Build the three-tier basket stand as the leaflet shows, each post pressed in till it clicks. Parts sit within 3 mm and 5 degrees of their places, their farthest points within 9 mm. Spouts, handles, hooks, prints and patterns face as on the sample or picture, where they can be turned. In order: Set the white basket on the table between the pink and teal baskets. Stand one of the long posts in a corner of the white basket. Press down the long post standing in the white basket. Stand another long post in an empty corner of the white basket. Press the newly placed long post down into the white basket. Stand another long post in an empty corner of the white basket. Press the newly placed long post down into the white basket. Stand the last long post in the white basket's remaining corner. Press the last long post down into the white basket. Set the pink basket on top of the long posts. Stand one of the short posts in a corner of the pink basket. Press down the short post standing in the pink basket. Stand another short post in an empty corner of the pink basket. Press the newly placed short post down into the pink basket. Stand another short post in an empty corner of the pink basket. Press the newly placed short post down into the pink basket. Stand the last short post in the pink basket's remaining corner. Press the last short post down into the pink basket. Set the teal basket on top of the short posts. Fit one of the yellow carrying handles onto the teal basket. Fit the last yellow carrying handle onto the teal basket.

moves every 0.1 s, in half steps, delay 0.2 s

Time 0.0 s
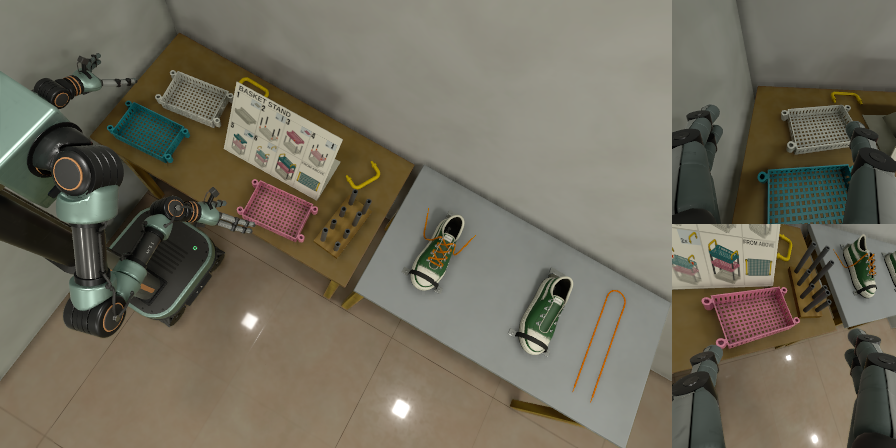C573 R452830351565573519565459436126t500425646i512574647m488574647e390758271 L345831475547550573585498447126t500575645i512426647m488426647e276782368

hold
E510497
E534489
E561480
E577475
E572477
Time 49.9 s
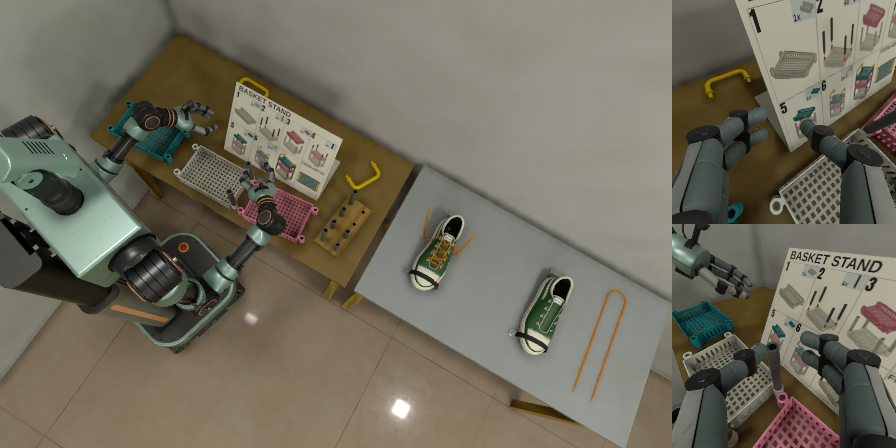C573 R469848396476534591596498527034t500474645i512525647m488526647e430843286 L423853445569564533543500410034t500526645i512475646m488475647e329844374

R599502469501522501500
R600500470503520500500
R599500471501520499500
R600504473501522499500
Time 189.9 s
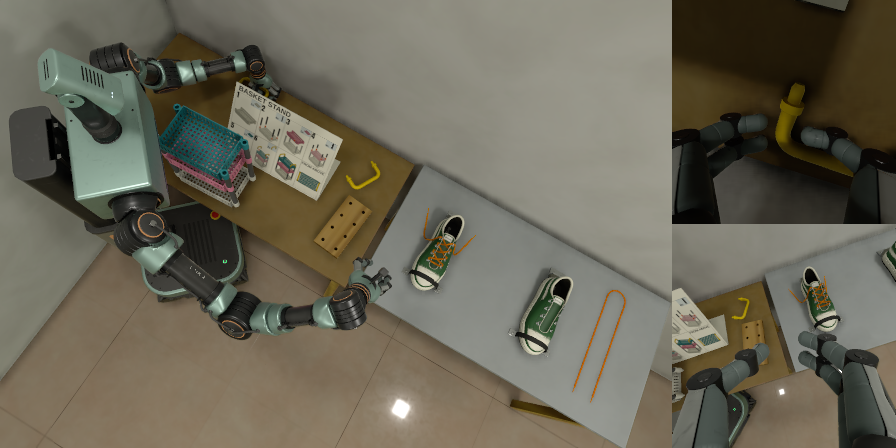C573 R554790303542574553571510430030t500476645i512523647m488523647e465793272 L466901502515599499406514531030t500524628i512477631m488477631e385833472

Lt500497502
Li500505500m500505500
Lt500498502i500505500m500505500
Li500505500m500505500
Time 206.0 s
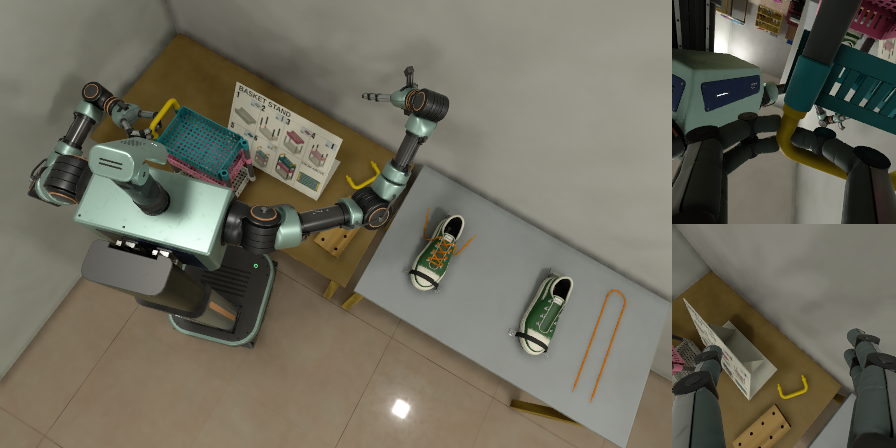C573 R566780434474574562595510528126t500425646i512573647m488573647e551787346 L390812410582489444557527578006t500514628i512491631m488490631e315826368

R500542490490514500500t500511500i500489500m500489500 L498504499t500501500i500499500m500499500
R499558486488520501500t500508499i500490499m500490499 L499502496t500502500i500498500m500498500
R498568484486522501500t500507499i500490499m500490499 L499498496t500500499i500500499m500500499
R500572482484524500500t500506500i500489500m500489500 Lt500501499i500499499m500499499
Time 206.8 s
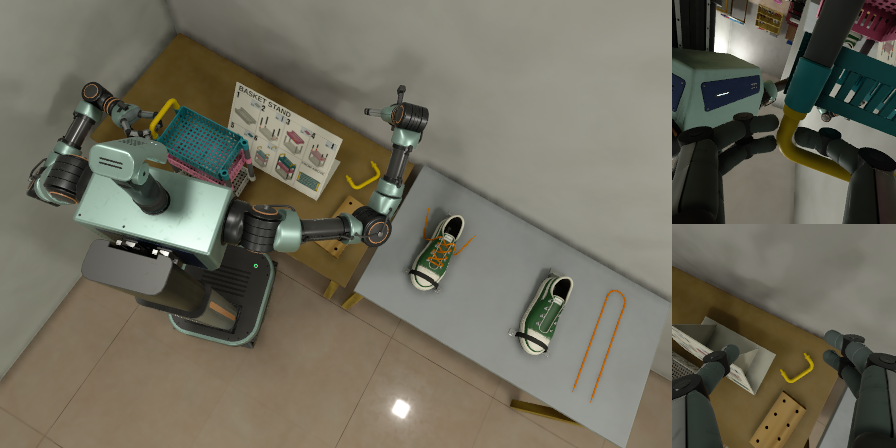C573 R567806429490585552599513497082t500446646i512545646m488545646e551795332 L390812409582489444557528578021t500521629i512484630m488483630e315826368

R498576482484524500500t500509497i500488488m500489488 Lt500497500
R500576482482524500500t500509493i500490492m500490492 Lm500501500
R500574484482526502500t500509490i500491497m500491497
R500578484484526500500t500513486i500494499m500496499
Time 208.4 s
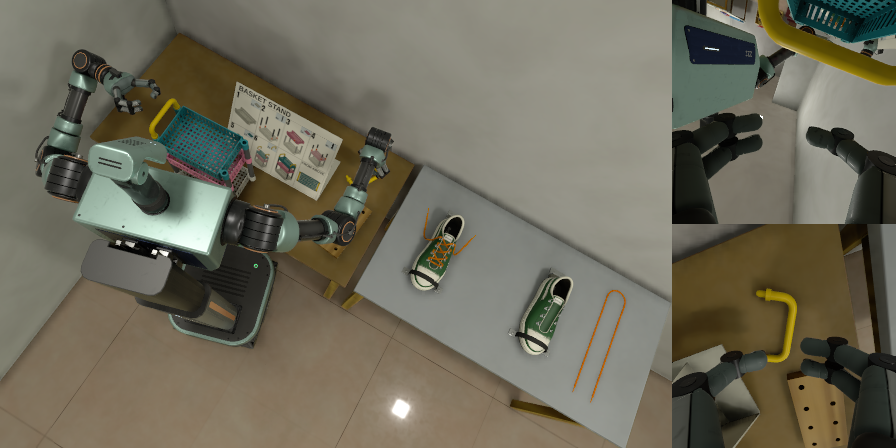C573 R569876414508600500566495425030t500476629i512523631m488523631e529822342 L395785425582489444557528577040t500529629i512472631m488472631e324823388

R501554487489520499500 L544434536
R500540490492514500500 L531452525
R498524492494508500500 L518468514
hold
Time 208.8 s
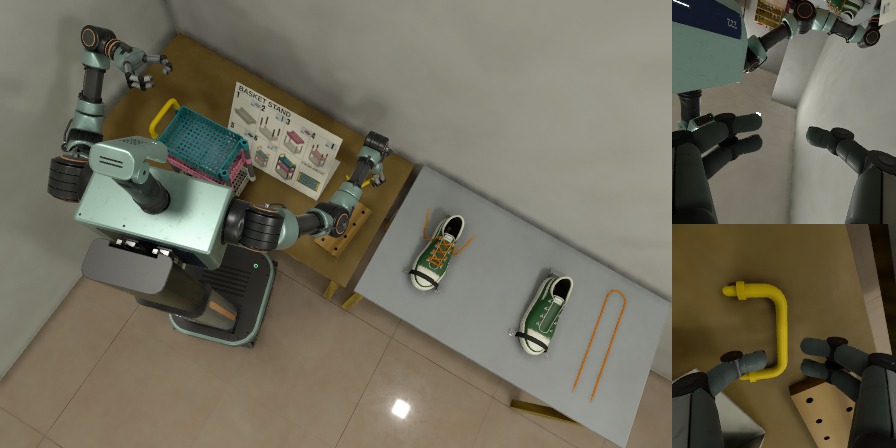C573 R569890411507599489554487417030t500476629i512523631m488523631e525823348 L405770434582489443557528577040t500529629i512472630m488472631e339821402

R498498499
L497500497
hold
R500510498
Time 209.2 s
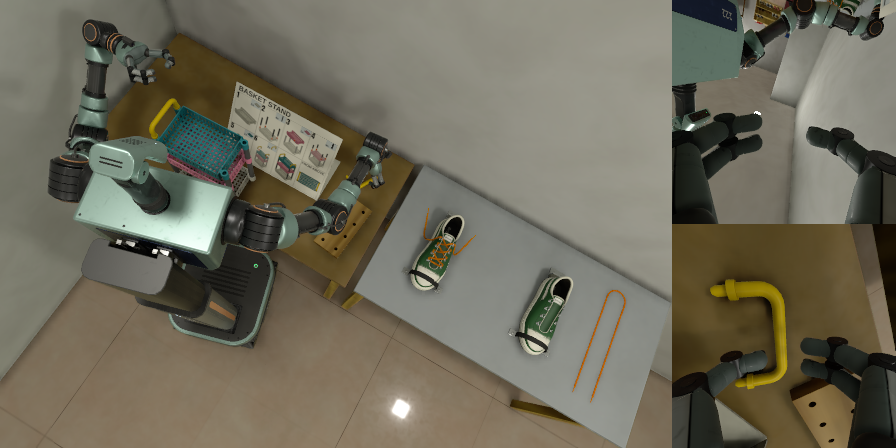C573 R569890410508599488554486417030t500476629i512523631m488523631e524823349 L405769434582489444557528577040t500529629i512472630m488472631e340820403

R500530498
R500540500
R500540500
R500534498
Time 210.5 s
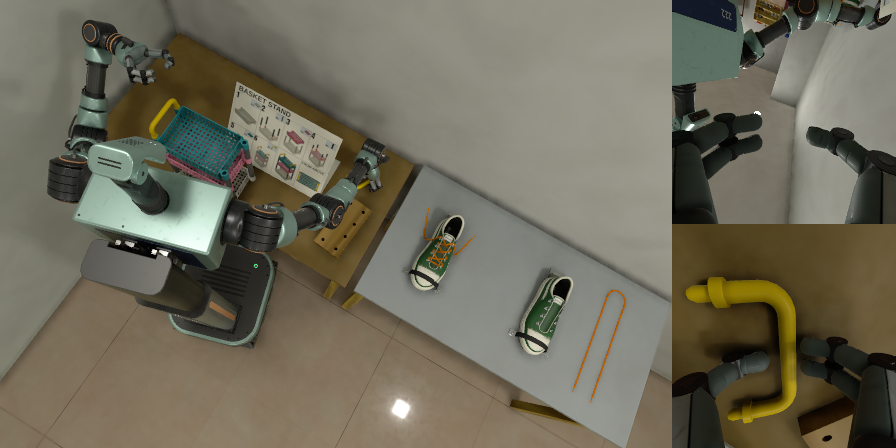C573 R569901411507599489554487417026t500478628i512521631m488521631e522822354 L405769434582489444557528578040t500529629i512472630m488472631e341820403

Rt500502502i500495500m500495500
Rt500502502i500495500m500495500
Rt500502502i500495500m500495500
Rt500503501i500495500m500495500
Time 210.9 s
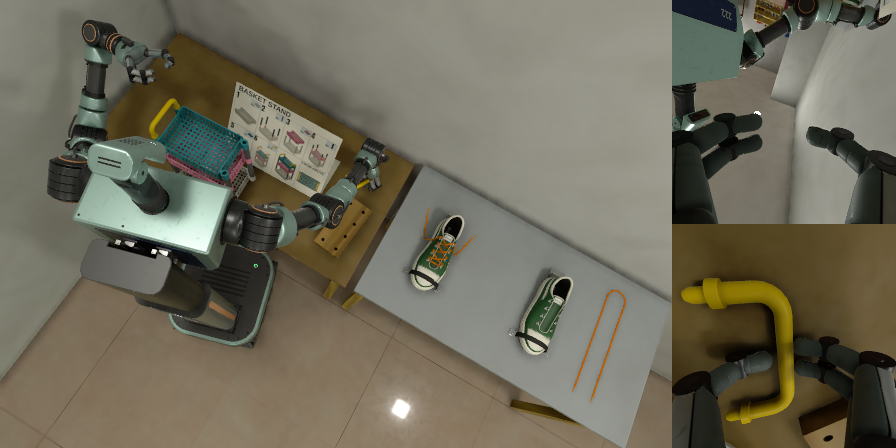C573 R569901411508599489554487417017t500481628i512515631m488515631e522822354 L405769434582489444557528578040t500529629i512472630m488472631e341820403

Rt500503501i500495500m500495500
Rt500501500i500498499m500498499
Rt500508496i500493495m500493495
Rt500514491i500488491m500488491
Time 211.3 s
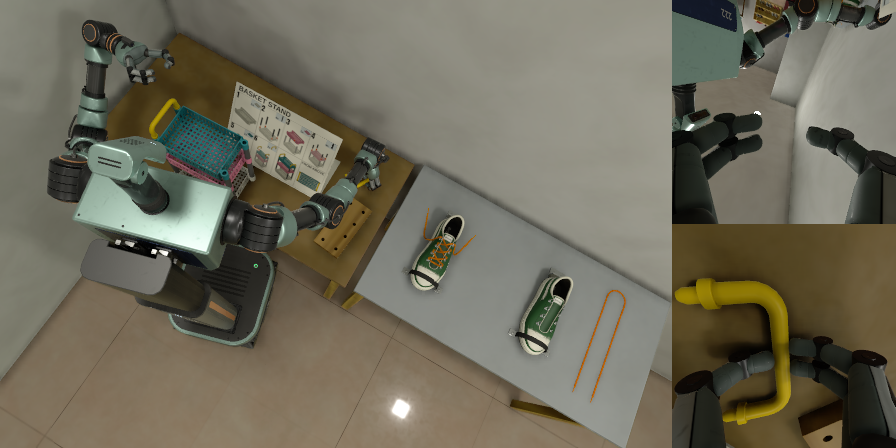C573 R569901411508599489554487417011t500483628i512511631m488511631e522822354 L405769434582489444557528578040t500529629i512472630m488472631e341820403

Rt500516491i500487491m500487491
Rt500516492i500486492m500486492
hold
hold
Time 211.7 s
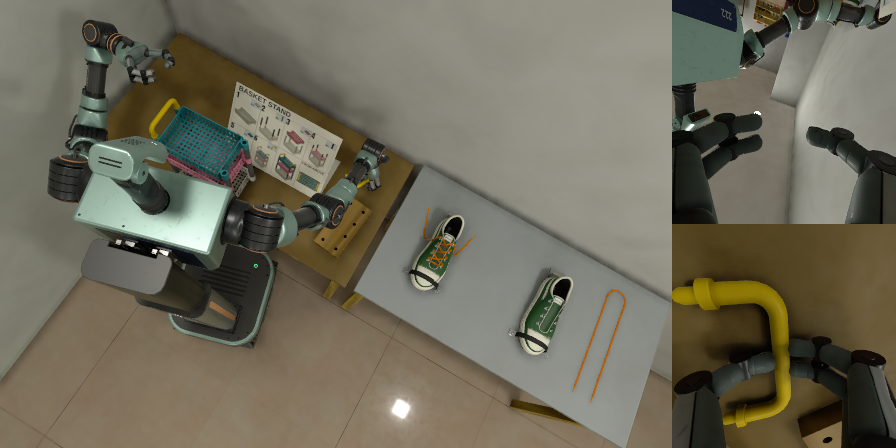C573 R569902411508599489554486417008t500485626i512510629m488510629e522822354 L405769434582489444557528578040t500529629i512472630m488472631e341820403

R499480494
R499458494
R500442498
R498440500501496498500
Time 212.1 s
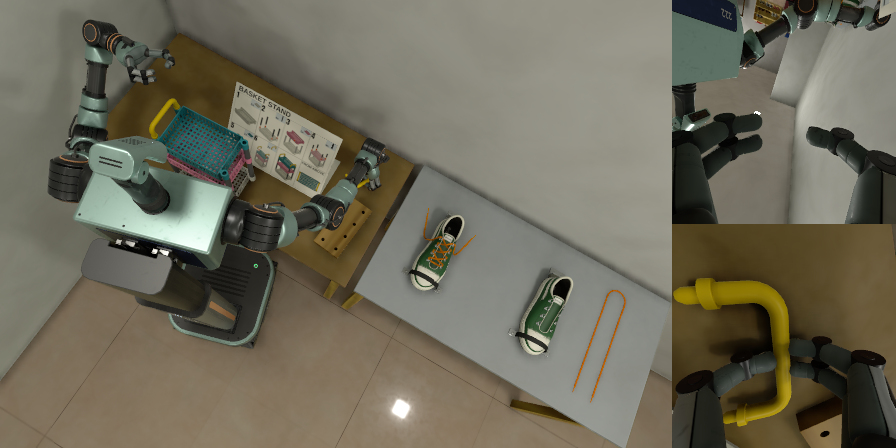C573 R569896411508599488554486417008t500485627i512511630m488511630e523823351 L406769434582489444557528577040t500529629i512472630m488472631e341820403

R496450507506488492500
R494462518509478487500
R495472522513474484500
R498472525516472483500
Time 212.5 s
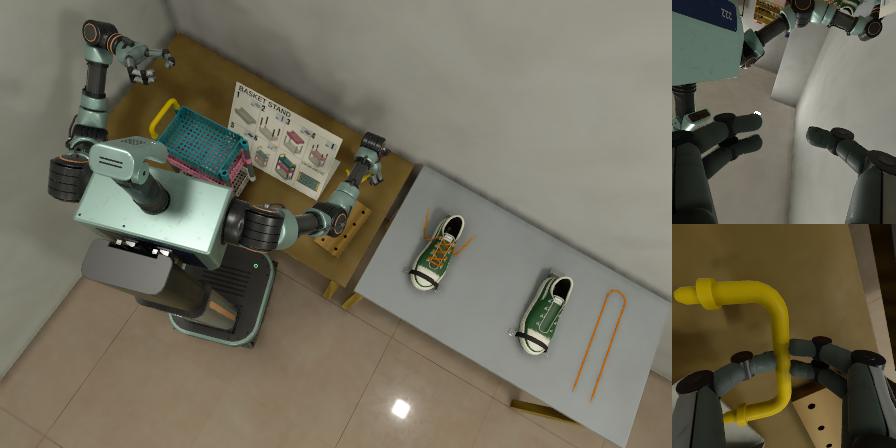C573 R569887413514599493560486421008t500485627i512511630m488511630e523825346 L406769434582489444557528578040t500529629i512472630m488472631e340820403

R502468526518472483500
R507464529521472484500
R507462529521472484500
R507458529521472484500
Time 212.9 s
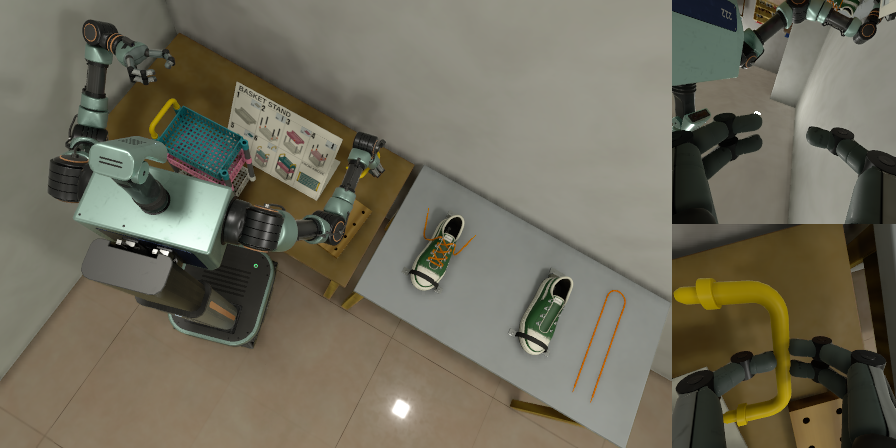C573 R570879421527595513576488436008t500485627i512511630m488511630e523827340 L406769434582489444557528578040t500529629i512472630m488472631e341820403

R505456530521472486500
R505456530523472486500
R503454530523472486500
R500452531522472488500
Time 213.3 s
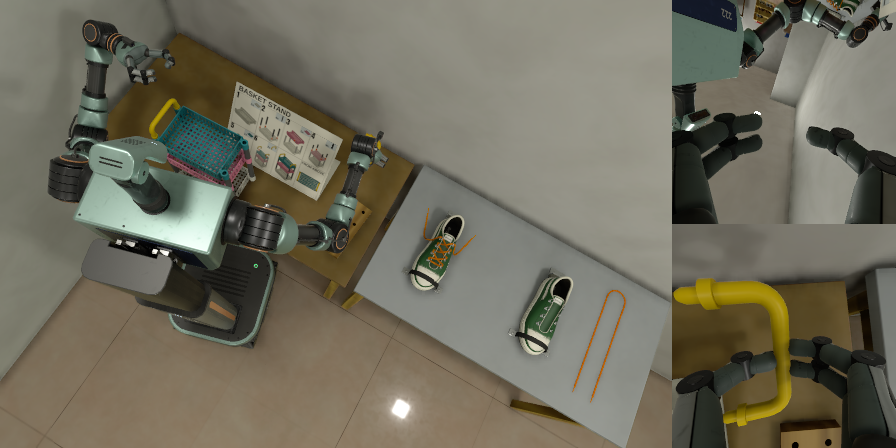C573 R571870428532588535587488451008t500485627i512511630m488511630e526826333 L406769434582489444557528578040t500529629i512472630m488472631e341820403

R495450530522472488500
R493450529522472488500
R488448528522472488500
R484448529522472488500
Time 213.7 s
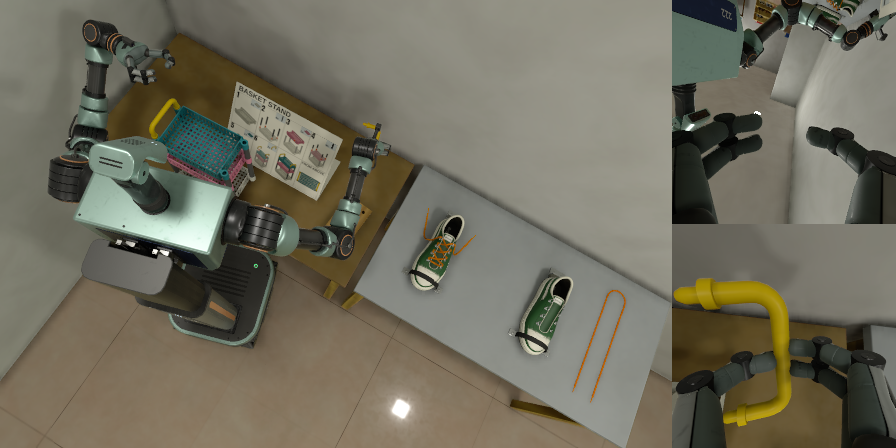C573 R571860435531579553593486467008t500485627i512511630m488511630e530824328 L406769434582489444557528578040t500529629i512472630m488472631e341820403

R480444528522470488500
R477444524522470488500
R472444521522470488500
R468446520522472488500
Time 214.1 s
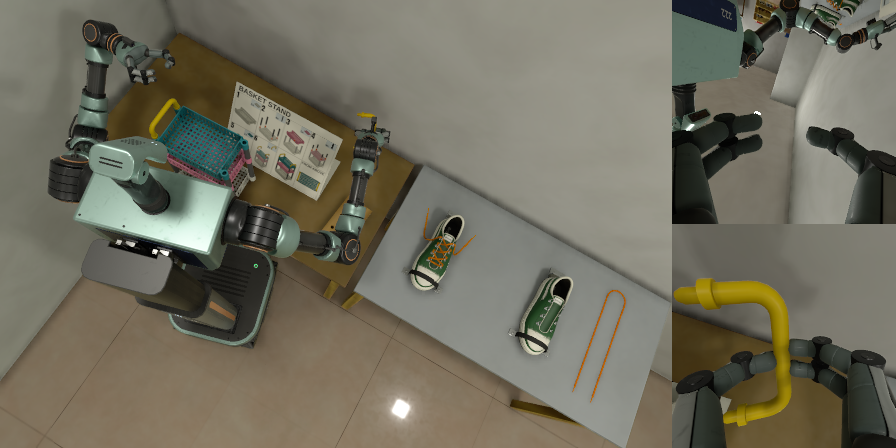C573 R566849442523566571597482485008t500485627i512511630m488511630e534821323 L406769434582489444557528578040t500529629i512472630m488472631e341820403

R463446517523472486500
R461444516523472486500
R458444513521472486500
R453444512521472486500
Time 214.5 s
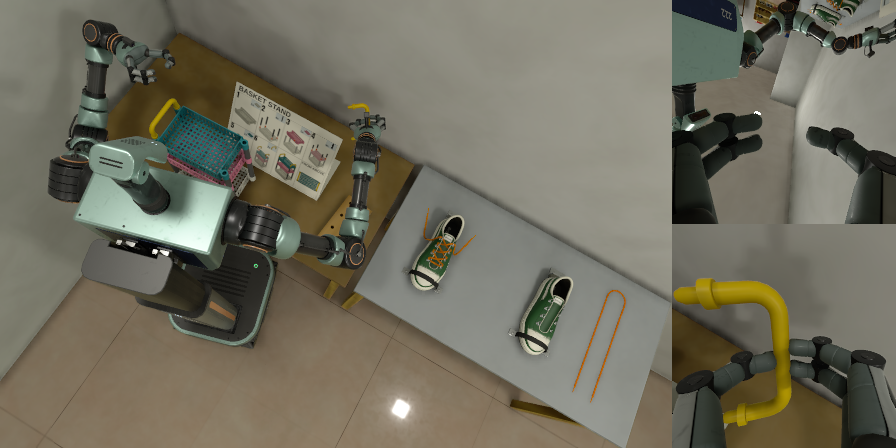C573 R559837446512551585596473503008t500485627i512511630m488511630e537817319 L406769434582489444557528578040t500529629i512472630m488472631e341820403

R448446507523472486500
R443446504523472486500
R440446501523474484500
R437450497523476484500
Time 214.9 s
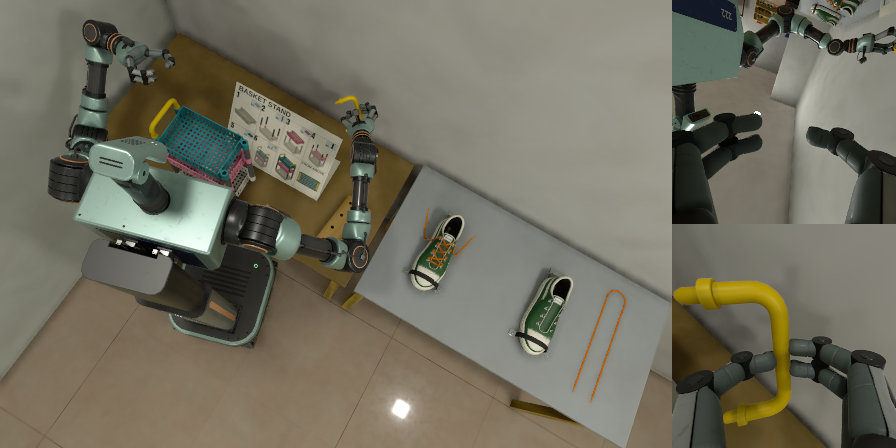C573 R547824449498536593590461517008t500485627i512511630m488511630e539815316 L406769434582489444557528578040t500529629i512472630m488472631e341820403

R432454492525474483500
R429456489525474483500
R426458485523476484500
R423460480522478482500
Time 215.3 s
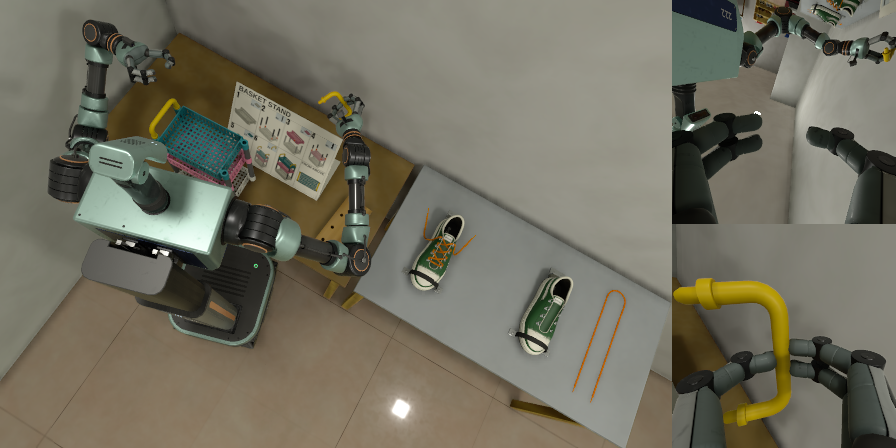C573 R532814448483519597580446525008t500485627i512511630m488511630e539814313 L406769434582489444557528578040t500529629i512472630m488472631e341820403

R415462474524476482500
R414466470524476482500
R413470466524478482500
R408474461524478480500
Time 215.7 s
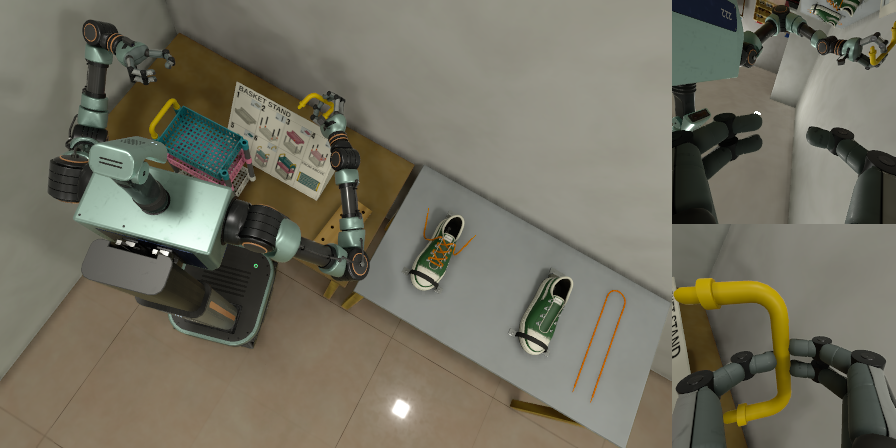C573 R514806443468506595567431527008t500485627i512511630m488511630e538815309 L406769434582489444557528578040t500529629i512472630m488472631e341820403

R404476456526476479500
R406480453524476480500
R409484449524476482500
R412484446526476481500
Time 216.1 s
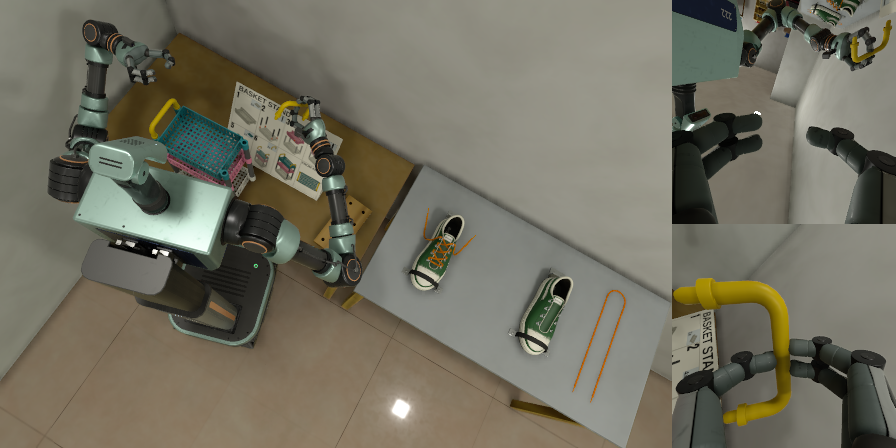C573 R491801433451494587550416522008t500485627i512511630m488511630e532820305 L406769434582489444557528577040t500529629i512472630m488472631e341820403

R416486445526476481500
R418488442525476483500
R419488440525476483500
R422490437527476483500
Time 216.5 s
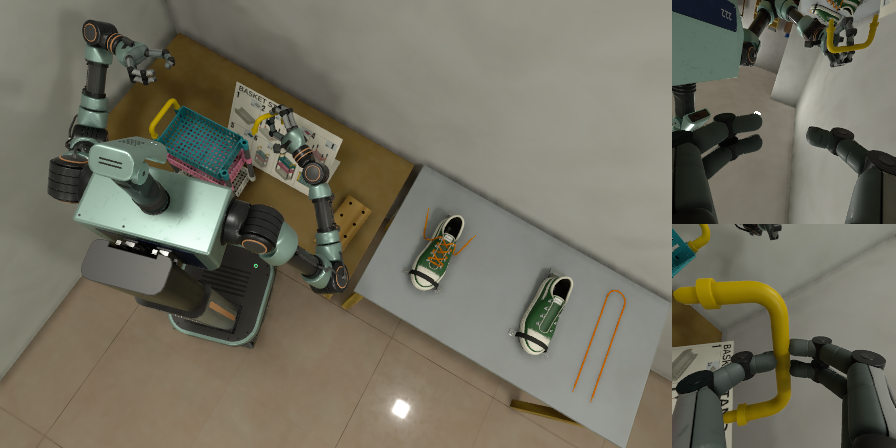C573 R474798422437486577537408514008t500485627i512511630m488511630e522827301 L406769434582489444557528577040t500529629i512472630m488472631e341820403

R426496436527476483500
R430500435525474485500
R436506436523474486500
R446510439521476486500t500515492i500485491m500485491 L500498498
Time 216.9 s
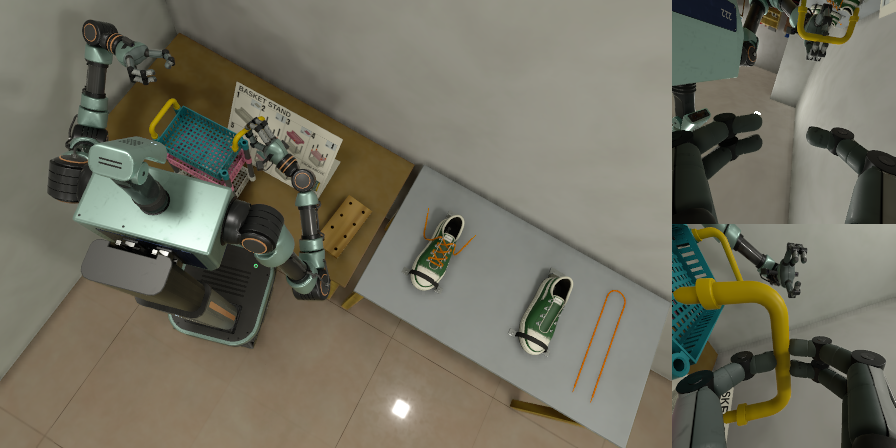C573 R456797406421480558524403499008t500485627i512511630m488511630e508833297 L405769434582489444557528577040t500529629i512472630m488472631e341820403

R459510452516480490500
R471508466511484493500
R485504483
R497502495501498498500
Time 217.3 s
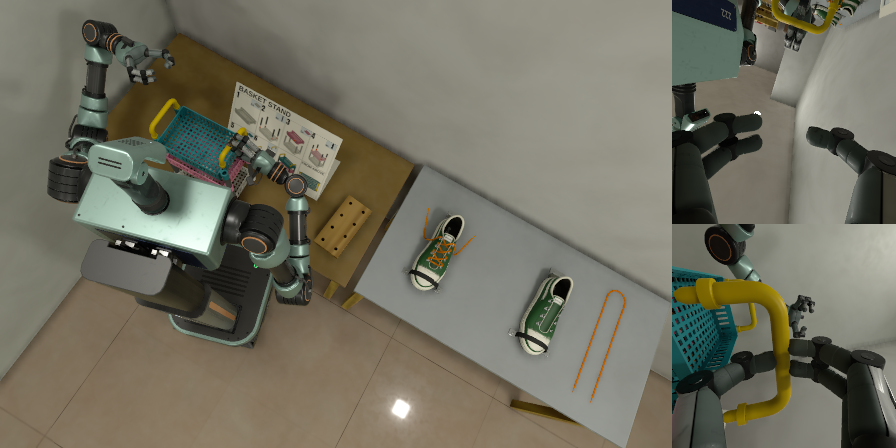C573 R448799397414479546518402491008t500485627i512510630m488511630e497837295 L405769434582489444557528578040t500529629i512472630m488472631e341820403

hold
R501498498
R501498498
R505506497498500499500
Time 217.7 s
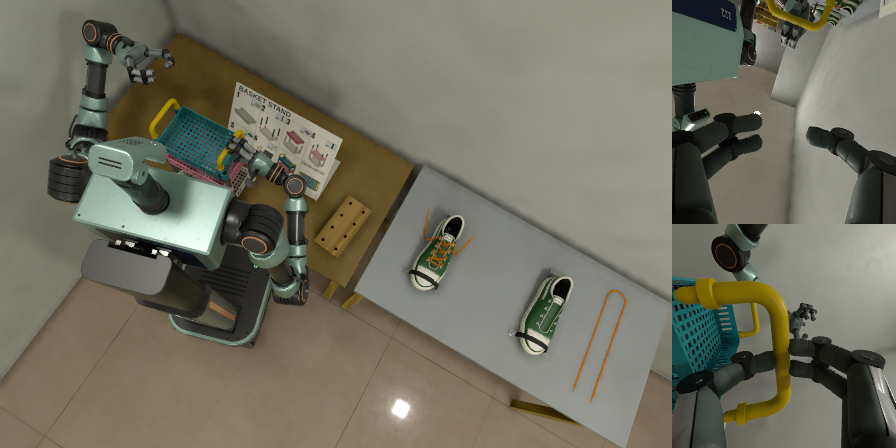C573 R447799397413480545517402490008t500485627i512510630m488511630e497837295 L405769434582489444557528578040t500529629i512472630m488472631e341820403

R509516496497500497500
R507518496
R503512497
R500510498
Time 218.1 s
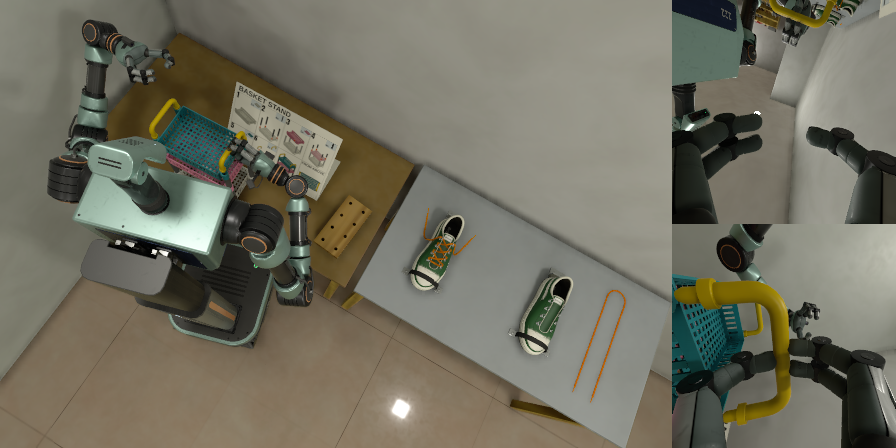C573 R449802396413482546516402492008t500485627i512510630m488511630e500835293 L405769434582489444557528578040t500529629i512472630m488472631e341820403

R500512498
R500514498
R500518498
R501522498
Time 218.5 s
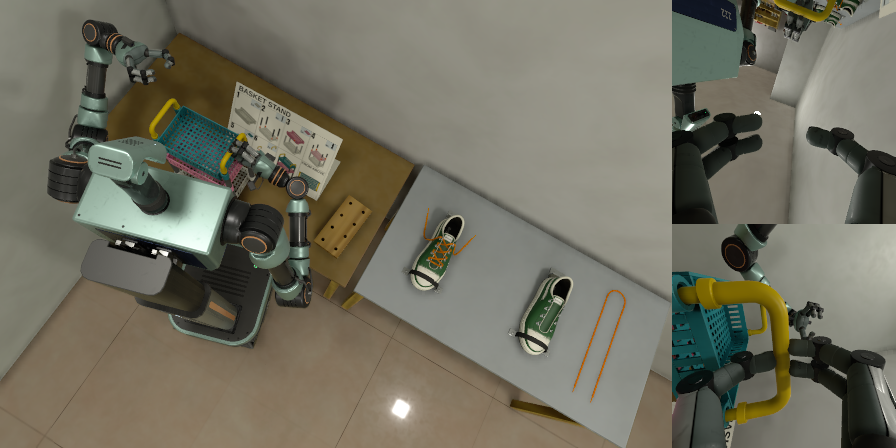C573 R449805396413482546516402492008t500485628i512511630m488511630e498835293 L405769434582489444557528578040t500529629i512472630m488472631e341820403

R501520498
R501514498
hold
Rt500513492i500483489m500483489
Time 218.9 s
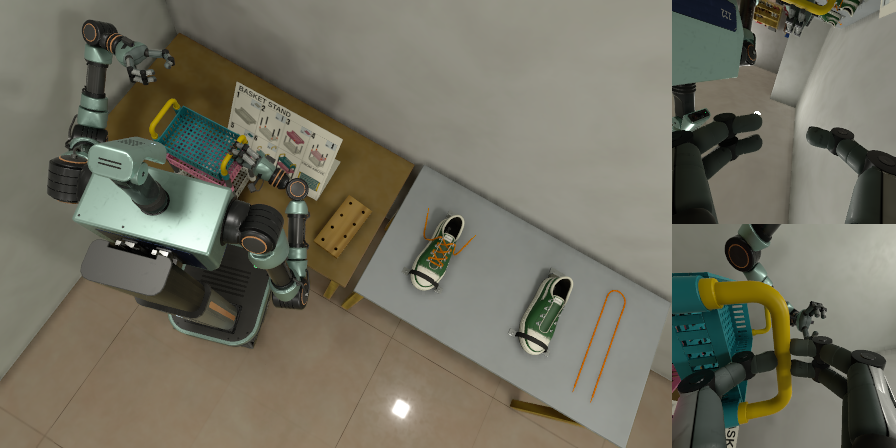C573 R449807396413481545517402491008t500487628i512512631m488512631e497836292 L405769434582489444557528578040t500529629i512472630m488472631e341820403

hold
Rt500510494i500486492m500486492
R502506500t500503498i500495498m500495498
R502504500t500499500i500501500m500501500
R501500498t500498500i500502500m500502500
R500496498t500500499i500499499m500499499
R500496498500502500500t500499499i500500499m500500499
